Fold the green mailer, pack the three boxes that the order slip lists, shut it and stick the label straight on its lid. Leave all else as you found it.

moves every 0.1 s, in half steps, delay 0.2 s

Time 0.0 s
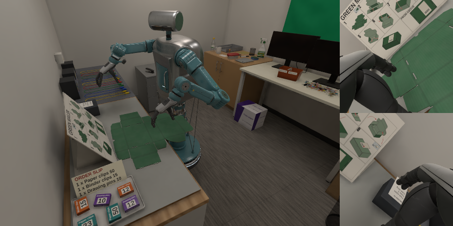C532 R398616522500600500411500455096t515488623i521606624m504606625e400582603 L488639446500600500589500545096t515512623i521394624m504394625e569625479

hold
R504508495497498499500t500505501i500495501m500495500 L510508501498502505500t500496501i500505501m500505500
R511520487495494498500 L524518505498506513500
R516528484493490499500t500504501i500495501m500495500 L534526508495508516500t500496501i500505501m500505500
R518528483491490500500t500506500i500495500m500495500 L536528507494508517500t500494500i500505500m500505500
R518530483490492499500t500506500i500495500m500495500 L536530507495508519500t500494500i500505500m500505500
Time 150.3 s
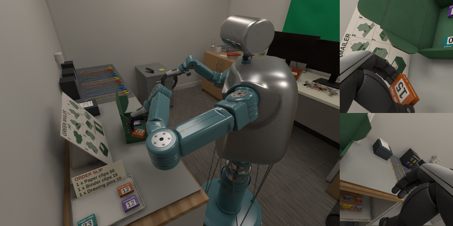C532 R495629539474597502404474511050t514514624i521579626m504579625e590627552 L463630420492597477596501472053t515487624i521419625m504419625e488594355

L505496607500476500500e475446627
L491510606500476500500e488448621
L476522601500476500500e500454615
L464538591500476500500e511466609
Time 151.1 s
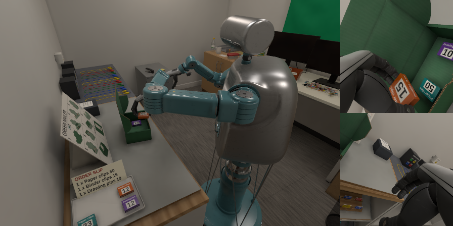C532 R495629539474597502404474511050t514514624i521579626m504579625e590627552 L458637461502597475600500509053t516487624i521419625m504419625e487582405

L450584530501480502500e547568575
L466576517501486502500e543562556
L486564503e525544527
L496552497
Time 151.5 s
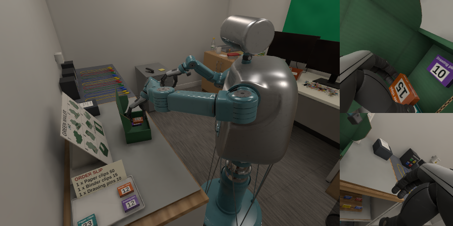C532 R495629539474597502404474511050t514514624i521579626m504579625e590627552 L448654470506597476597500525053t516487624i521419625m504419625e496595421

L499546498
L500536500
L500526500500500500500t501490499i499506499m501504499
L500516500t500496500i500503500m500502500
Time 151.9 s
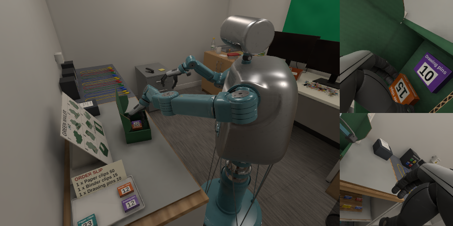C532 R495629539474597502404474511050t514514624i521579626m504579625e590627552 L447665470506597477597500526053t516487624i521419625m504419625e499600423

Lt500501500i500499500m499500500
L500500500m500499500
Lt500501500i500498500m500498500
Lt500502500i500498500m500497500
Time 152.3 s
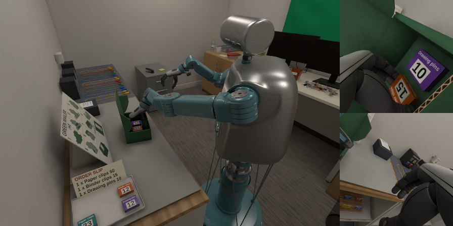C532 R495629539474597502404474511050t514514624i521579626m504579625e590627552 L447667470506597477597500526056t516489624i521418625m503418625e500601423

Lt500504500i500496500m500496500
Li500496500
Lt499502500
Li500499500
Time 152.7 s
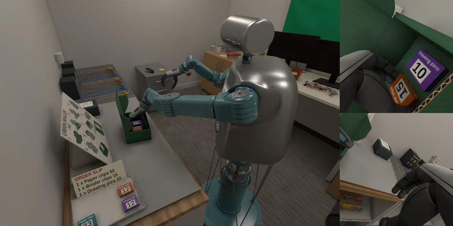C532 R495629539474597502404474511050t514514624i521579626m504579625e590627552 L447667470506597477597500526063t516492624i521414625m504414625e499601423

hold
L500486500
L500468500
L500456500
L500454500
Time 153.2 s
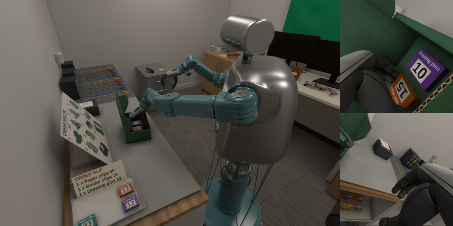C532 R495629539474597502404474511050t514514624i521579626m504579625e590627552 L447665470506597477597500526064t515493624i521413625m504414625e498600422

L500466500
hold
hold
hold
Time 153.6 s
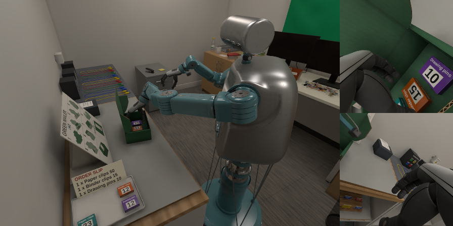C532 R495629539474597502404474511050t514514624i521579626m504579625e590627552 L447657470506597477597500526064t515493624i521413625m504414625e496596420

R496506468495490503500i500501500m500501500 L503454498504508503500t500496500i500504500m500504500
R489514435489478504500 L506408499508518507500t500490500i500509500m500510500e458450441
R486518418485474506500 L507388496512520509500t500488500i500512500m500512500e458438437
R485518421485474506500 L510392497511520508500t500489500i500512500m500512500
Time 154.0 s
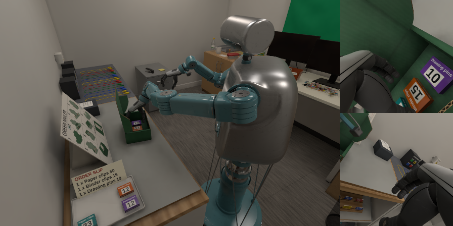C532 R494630534473596498404473507051t514514624i521579626m504579625e589628550 L447651470503598479598501522060t515491624i521416625m504416625e492592414

R486518423485474506500 L508392498511520508500t500491500i500505500m500505500
R485516421485474506500 L506390499511520508500t500497500i500505500m500504500
R485516421485474506500 L508390498511520508500t500497500e488446458
R486518423485474506500 L508392498511522508500e491446464
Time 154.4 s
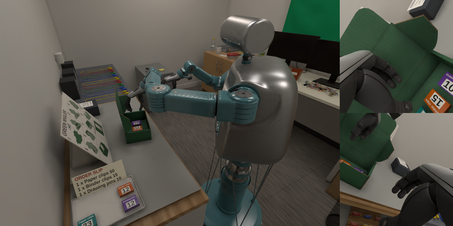C532 R491633516471594482405469491051t514514624i521580626m504580625e587633545 L448628469494599487600507507035t515478625i521428626m504428625e486580403

R486518423485476506500 L506392499511520508500t500494499i500505499m500503499e496448464
R484518422485476506500 L505392497513520507500t500499500i500501500m500501500
R484518422485474506500 L508392498511520508500i500499500
R487516427487476505500 L508400498511520508500
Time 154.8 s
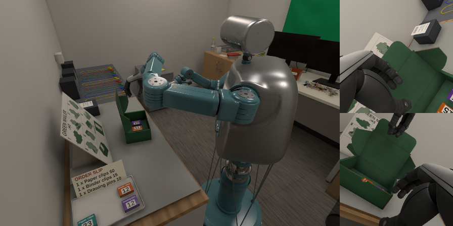C532 R488637499472590467410463477051t514514624i521580626m504580625e583637539 L450604470487599497599513493028t515475624i521433625m504431625e485569395

R493510456492486502500 L504438500
R497504483497494502500 L500478500503504501500
hold
hold
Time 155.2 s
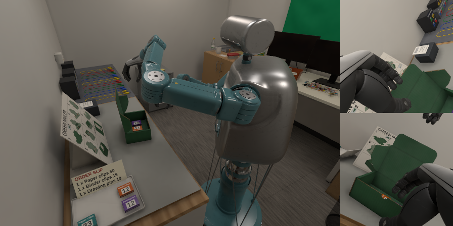C532 R486640486474586457415459468051t514514624i521580626m504580625e580639535 L451587469483598505597517483030t515476625i521431625m504431625e485564392

B500499501
B503494506
B507485517
L499502503 B512475529
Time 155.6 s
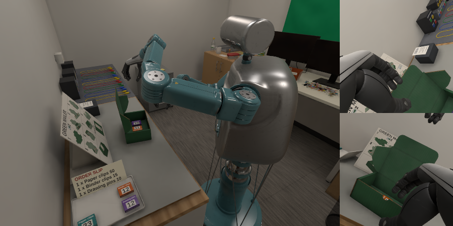C532 R485640486474586456415458468051t514514624i521580626m504580625e579639536 L451587469483598506597517483030t515476625i521431625m504431625e485564392

B518466540
R499500503 B522459549
B525453556
B528448562
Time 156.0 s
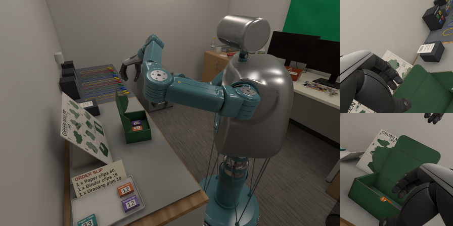C532 R479640488479586454419458459051t514514624i521580626m504580625e565639549 L446587468483598504598518493030t515476625i521431625m504431625e488564395

B530445566
B531444567
B530445565
B529448562
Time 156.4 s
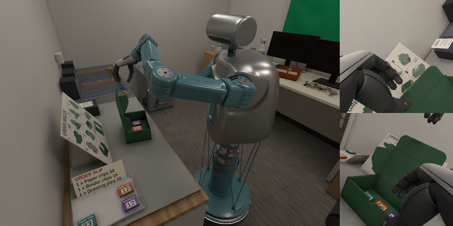C532 R465640491488586451428458444051t514514624i521580626m504580625e537639567 L437587464482598500598517512030t515476625i521431625m504431625e493565401

B526453557
B522459550
B518466541
B513474530
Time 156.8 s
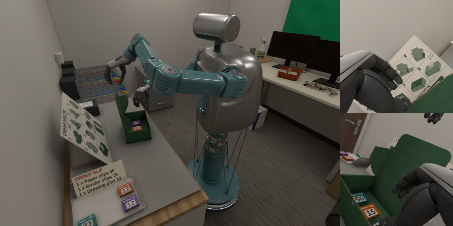C532 R451640491498586449440458432051t514514624i521580626m504580625e509639579 L428588459483598497594517530030t515476625i521431625m504431625e496565407

B508484518
B503494507
hold
hold
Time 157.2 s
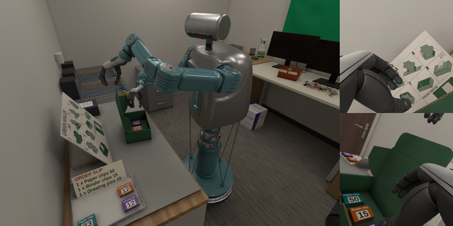C532 R445640490502586449446458427051t514514624i521580626m504580625e498639582 L425588457483598496591517538030t515476625i521431625m504431625e496564410

hold
hold
hold
hold
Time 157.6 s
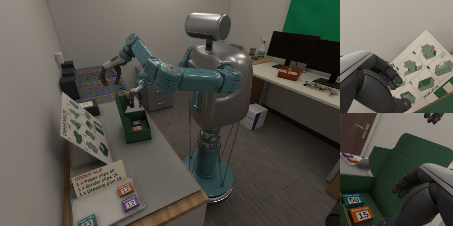C532 R446640490502586449446458427051t514514624i521580626m504580625e499639581 L425587456483598496591517538030t515476625i521431625m504431625e496564409

L501538511
L502570520500502500500
L500558516
hold
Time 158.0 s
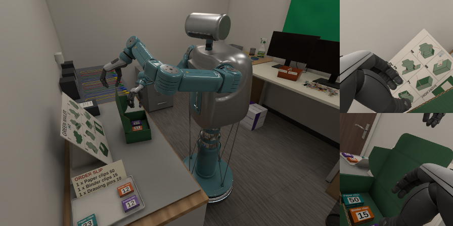C532 R446640490502586449446458427051t514514624i521580626m504580625e499639582 L426595458483598496591517537030t515476625i521431625m504431625e496569409

L501502502
hold
R498504501 L500504500
R498518508500502500500 L505516502
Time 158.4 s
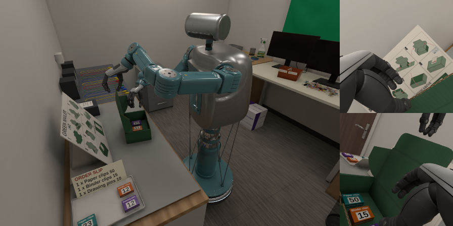C532 R446640490502586449446458427051t514514624i521580626m504580625e499639582 L426597459483598496591517537030t515476625i521431625m504431625e495570410

R497532515 L512530505
R497536515500502500500 L509536504
R498530508 L504534503
R499524503 L503532501
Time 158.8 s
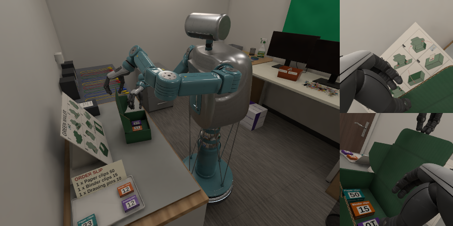C532 R445645492501586449445458428051t514514624i521580626m504580625e502640584 L427603460483598496591517537030t515476625i521431625m504431625e495573409

R500518500 L503528501e502508495
R500518500t500499501 L500518500
Rt499497501
L499502498
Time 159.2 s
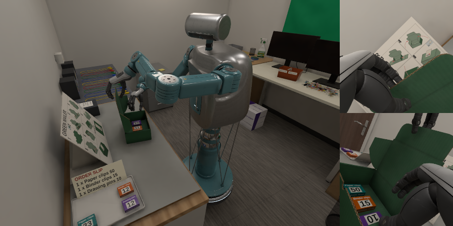C532 R445647493501586449445458428048t517517624i521580626m504580625e503641584 L428608460483598496591518537030t515476625i521431625m504431625e495575408

Rt497495501 Lt500497500i500503500m500503500
Rt497494501 Lt500495500i500505500m500505500
Lt500495500i500505500m500505500
Rt496493500 Lt500495500i500505500m500505500
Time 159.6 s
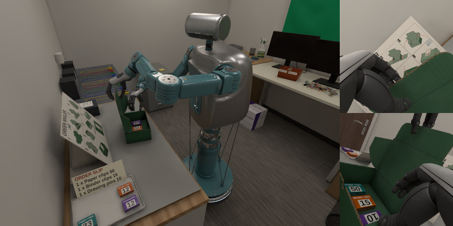C532 R445647493501586449445458428048t517517625i521580626m504580625e502641584 L428608460483598496591518537025t515473625i521433625m504434625e495575408

Rt496492500 Lt500495500i500505500m500505500
Lt500496500i500505500m500505500
Rt495491500 Lt500495500i500505500m500506500
Lt500495500i500505500m500506500
